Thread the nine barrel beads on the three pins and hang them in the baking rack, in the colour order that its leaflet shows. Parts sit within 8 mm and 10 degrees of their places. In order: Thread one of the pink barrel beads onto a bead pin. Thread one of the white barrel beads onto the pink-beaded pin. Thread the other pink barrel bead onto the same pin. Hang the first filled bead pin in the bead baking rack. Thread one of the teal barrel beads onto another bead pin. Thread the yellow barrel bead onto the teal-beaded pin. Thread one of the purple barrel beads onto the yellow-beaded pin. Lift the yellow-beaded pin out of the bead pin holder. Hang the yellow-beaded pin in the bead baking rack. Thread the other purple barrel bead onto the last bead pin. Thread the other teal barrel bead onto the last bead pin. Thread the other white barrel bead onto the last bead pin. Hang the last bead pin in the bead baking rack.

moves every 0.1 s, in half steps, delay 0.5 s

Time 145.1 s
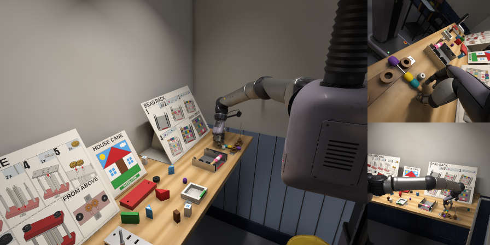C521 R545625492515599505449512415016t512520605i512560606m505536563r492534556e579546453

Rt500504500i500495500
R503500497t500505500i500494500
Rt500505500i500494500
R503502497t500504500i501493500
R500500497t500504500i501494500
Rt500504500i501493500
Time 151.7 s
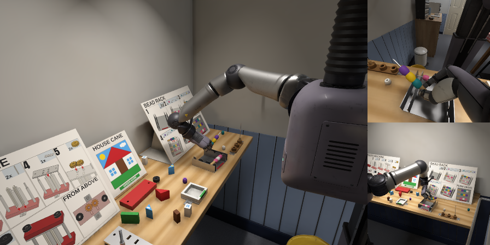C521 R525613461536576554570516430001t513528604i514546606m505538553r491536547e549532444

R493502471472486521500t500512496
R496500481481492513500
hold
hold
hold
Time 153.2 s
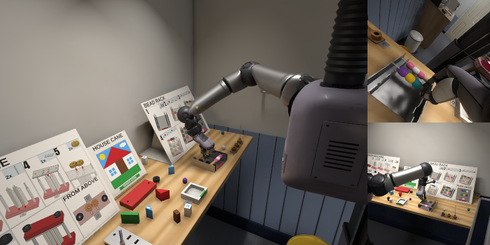C521 R521617449501598518578511438001t512529604i514547606m505538553r491536547e562532450

hold
hold
R500500497t502509497i502491497
Rt500503499i500497499
Rt500499500i500501500
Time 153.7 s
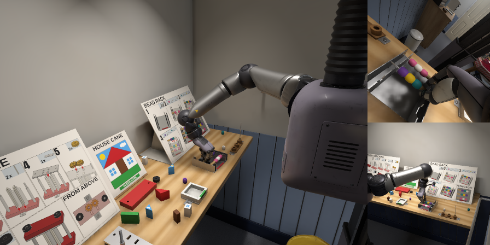C521 R522621449500598517578511438001t512529604i514547606m505538553r491536547e561534450

Rt499498500i499502500
Rt500497500i500503500
R501492498t500496500i499504500
R501470498i499506499m500499504r500499503
R501444498t500499500i499504499m500499503r500499504
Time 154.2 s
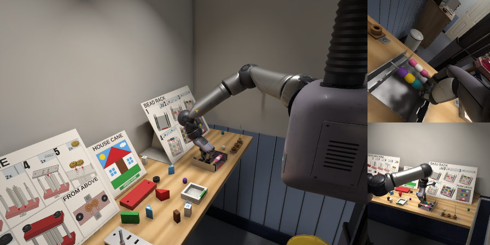C521 R522621449500598517578511438002t513528604i514547606m505538553r491536547e561534450

R500428497t500501500m500499506r500499504
R500424497m500500504r500499504
R500444497r501499504
Rm500500502
Rm500500502
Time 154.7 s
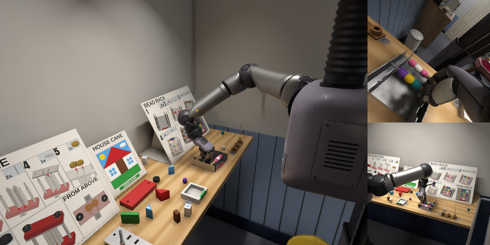C521 R522620449500598517578511438009t512524604i513552606m505537554r491536548e562533450

Rr500500501
Rm500500502
hold
R498498493502492501500t500491500i500509500
R492502485503478500500t500489500i500510500
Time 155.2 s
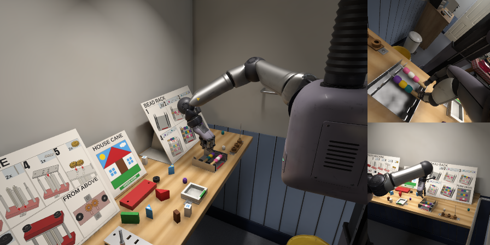C521 R522608449500598518578511439009t512525604i513555605m505537559r492534554e566528450

R487504478506464500500
R484506476507456498500
R484508473507454498500
R484508473507454498500
R484508473506454500500
R484506473506454500500
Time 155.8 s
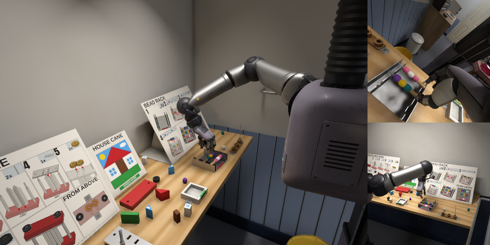C521 R521607448499598518582511444021t512516604i513563605m505536562r492534555e565527450

R484506473506452500500
R484506473507452498500
R482506475507454498500
R482508475507454498500
R484508473506454500500
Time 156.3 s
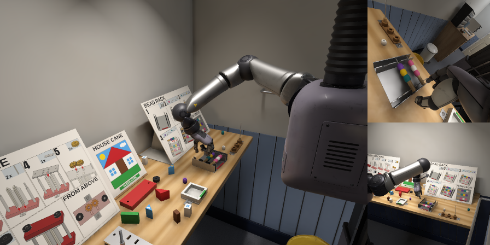C521 R517609443494597521595512471024t512514604i513564605m505536562r492534555e558526447

R484508473506454500500e475502487
R484506473506454500500
R484506473507454498500
R484506473507452498500
R484506473507452498500
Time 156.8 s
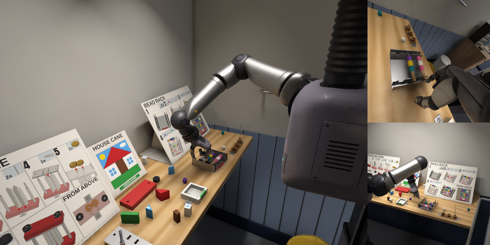C521 R514611438488597523599511505024t512514604i513564605m505536562r492534555e552524444

R482506475506454500500
R482506475506454500500
R482508475506454500500
R482508475507454498500
R485508474507454498500
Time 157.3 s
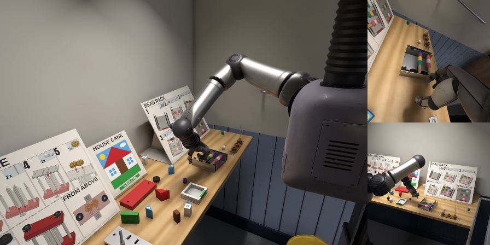C521 R509613432480596521590509542024t512514604i513564605m505536562r492534555e547524441

R484506473507454498500
R484506473506452500500
R482506475506452500500
R484506476506452500500
R482506475506454500500
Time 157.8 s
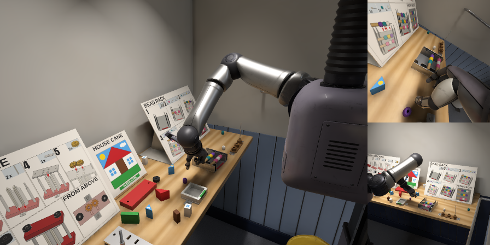C521 R506615428475595518571506570024t512514604i513564605m505536562r492534555e542523437

R487506478506462500500
R492504485
hold
hold
hold
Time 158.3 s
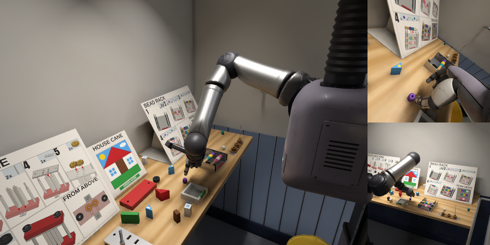C521 R502616423471595513547502588024t512514604i513564605m505536562r492534555e538522434

R494524500t500505500i500496500
R489548504e484540497
R489556504t500505500i500495500
R490546502t500504500i500496500
Rt500504500i500496500
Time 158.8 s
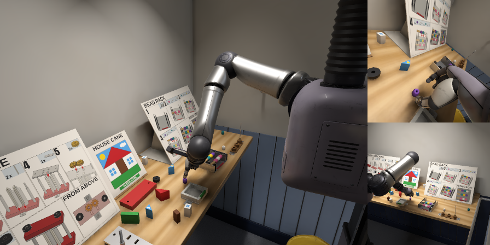C521 R500617420469595510531500595024t512514604i513564605m505536562r492534555e536522432

R498512499t500504500i500496500
Rt500504500i500496500
Rt500504500i500496500
Rt500504500i500495500
Rt500504500i500495500
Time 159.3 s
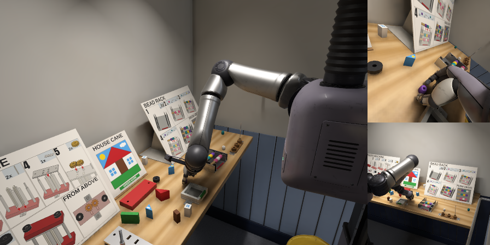C521 R498625421469595510531500595015t512520604i513559605m505536562r492534555e534528431

Rt500504500i500495500
Rt500502499i500497499
Rt501507498i501493498m500500499r500500499
Rt501511496i502490496m500500497r500500497
R501486498
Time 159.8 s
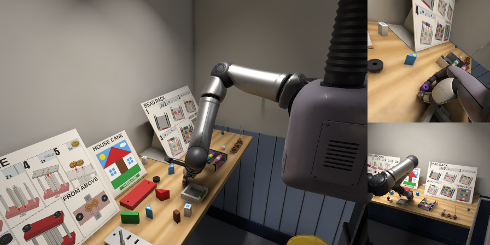C521 R498627421469594510531500595007t513525605i513553605m505536562r492534555e533529431

R503462500t501512496i502489496m500500497r500500498
R521444512t501511497m500500497r500500498
R554440532500506500500r500500498
R583446554500510500500m500500497r500500498
R600456564500512500500
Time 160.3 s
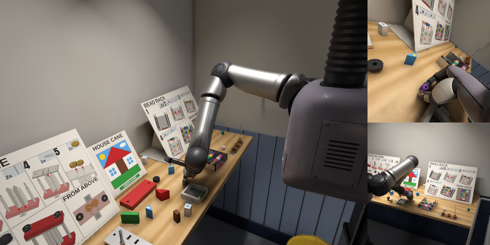C521 R498626421469595510531500595005t513527604i513551605m506537560r492534553e533529431

R607462569501514498500m500500498r500500498
R608466570501514498500e619472551
R607468575501514498500m500501498r500501498
R603468579500514500500
R598470585500514500500
